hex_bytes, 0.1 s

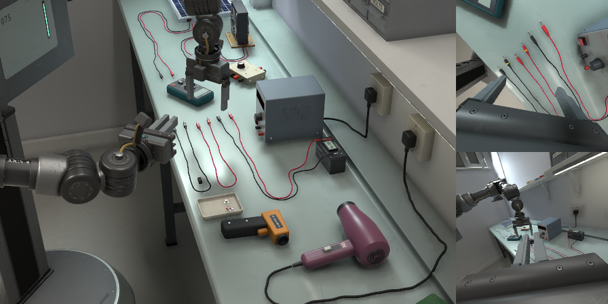R -142 777 1289, 41 0 91, 91 0 -41, 10. L -75 938 1667, -5 100 -2, 84 3 -54, 100. Camera 1051, -1 55 83, 100 2 0

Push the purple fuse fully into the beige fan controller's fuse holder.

7F67FD8E7800800800FEE94E7C37E17E98106D1168
